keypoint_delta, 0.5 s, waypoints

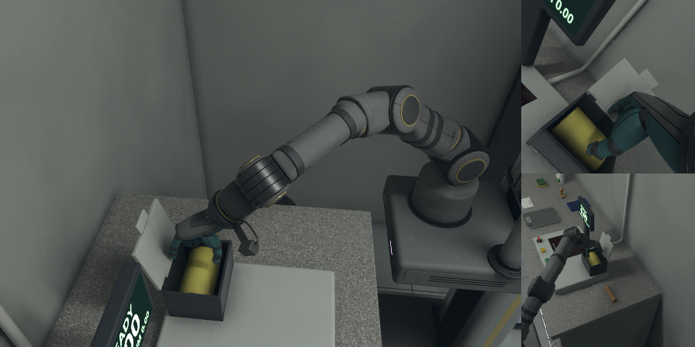R -120 649 482, -6 100 2, -99 -6 9, 40, tips 13 6 105, 12 81 106, 5 36 61. Camera 802, -1 68 73, 100 1 0

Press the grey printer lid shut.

R506413520436504497435468467t499498500i500495500m500500501
